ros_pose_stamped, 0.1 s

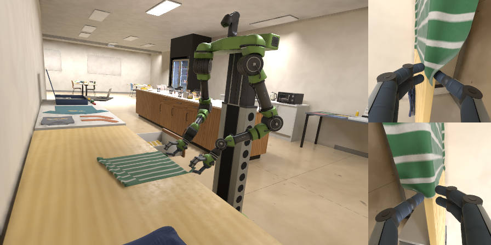R 383 -151 805, 97 -1 -24, 24 0 97, 19, tips 0 -18 145, 12 18 146, -12 18 146. L 381 164 806, 97 0 -24, -24 0 -97, 15, tips 0 15 144, 12 -17 145, -12 -17 146. Base. Camera 1043 1039 1309, -54 -82 -21, -84 54 7
right_pose: {position: {x: 0.3833, y: -0.1507, z: 0.8052}, orientation: {x: 0.559, y: 0.556, z: 0.434, w: 0.437}}
right_gripper: {position: 0.0194}
right_thumb: {thumb_x: 0.0000, thumb_y: -0.0185, thumb_z: 0.1446}
right_index: {index_x: 0.0115, index_y: 0.0180, index_z: 0.1457}
right_middle: {middle_x: -0.0115, middle_y: 0.0179, middle_z: 0.1458}
left_pose: {position: {x: 0.3815, y: 0.1636, z: 0.8065}, orientation: {x: -0.556, y: 0.558, z: -0.437, w: 0.434}}
left_gripper: {position: 0.0151}
left_thumb: {thumb_x: 0.0000, thumb_y: 0.0152, thumb_z: 0.1435}
left_index: {index_x: 0.0115, index_y: -0.0172, index_z: 0.1454}
left_middle: {middle_x: -0.0115, middle_y: -0.0167, middle_z: 0.1456}
base: {forward: 0.0000, left: 0.0000, turn_left: 0.000}

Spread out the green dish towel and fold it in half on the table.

right_pose: {position: {x: 0.3813, y: -0.1511, z: 0.8091}, orientation: {x: 0.559, y: 0.556, z: 0.434, w: 0.437}}
right_gripper: {position: 0.0130}
right_thumb: {thumb_x: 0.0000, thumb_y: -0.0185, thumb_z: 0.1456}
right_index: {index_x: 0.0115, index_y: 0.0180, index_z: 0.1467}
right_middle: {middle_x: -0.0115, middle_y: 0.0179, middle_z: 0.1468}
left_pose: {position: {x: 0.3795, y: 0.1633, z: 0.8094}, orientation: {x: -0.556, y: 0.558, z: -0.437, w: 0.434}}
left_gripper: {position: 0.0174}
left_thumb: {thumb_x: 0.0000, thumb_y: 0.0172, thumb_z: 0.1455}
left_index: {index_x: 0.0115, index_y: -0.0181, index_z: 0.1464}
left_middle: {middle_x: -0.0115, middle_y: -0.0177, middle_z: 0.1465}
